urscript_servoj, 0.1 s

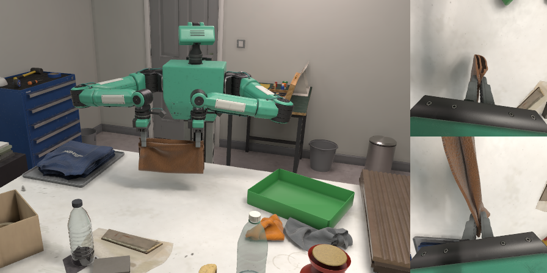R joints 86 40 -81 111 -91 97 -26, 540 -160 1052, 1 0 -100, 99 11 1, 10. L joints 85 31 -79 110 -92 99 -5, 519 80 1056, 0 0 -100, 99 11 0, 7. Torso joints 673. Base. Camera 2085 302 1687, -93 -11 -35, -13 99 2
servoj([1.5083, 0.7064, -1.4118, 1.9310, -1.5891, 1.6932, -0.4612]) # right
rq_move(231) # right
servoj([1.4788, 0.5384, -1.3711, 1.9269, -1.5996, 1.7354, -0.0796]) # left
rq_move(239) # left
set_torso([0.673])
set_base([0.000, 0.000, 0.0000])

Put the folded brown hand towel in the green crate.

servoj([1.5077, 0.7138, -1.4110, 1.9358, -1.5894, 1.6921, -0.4638]) # right
rq_move(242) # right
servoj([1.4805, 0.5325, -1.3716, 1.9275, -1.6007, 1.7364, -0.0728]) # left
rq_move(245) # left
set_base([0.000, 0.054, 0.0693])
